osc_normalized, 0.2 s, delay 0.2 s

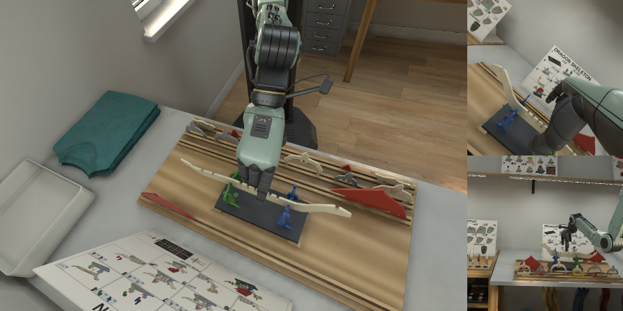R 696 10 180, 10 -3 -99, 97 -24 10, 61, tips 20 2 149, 20 111 150, 8 52 90, -13 49 80. Base. Camera 936 26 656, -52 -17 -84, -10 99 -14

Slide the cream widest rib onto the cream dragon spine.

[-0.088, 0.073, 0.028, -0.018, 0.003, 0.303, 0.34, 0.000, 0.032, 0.000, 0.000, -0.041, -0.001, 0.000, 0.000, 0.000, 0.000, 0.000, 0.000, 0.000, 0.000, 0.000]
